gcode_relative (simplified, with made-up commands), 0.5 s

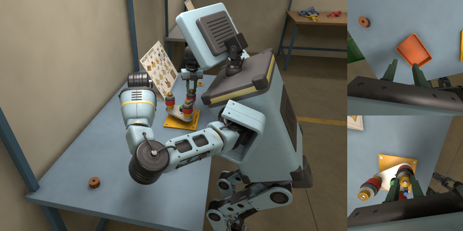R 369 -171 162, 0 0 -100, -84 -54 0, 28. L 401 300 205, 1 0 -100, -33 -94 -1, 40. Base. Camera -20 932 774, 34 -76 -56, -91 -41 -1

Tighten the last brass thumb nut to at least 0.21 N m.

T1 G91 G1 X0.3 Y0.0 Z11.9 A0.0 B0.0 C0.2 S40.2
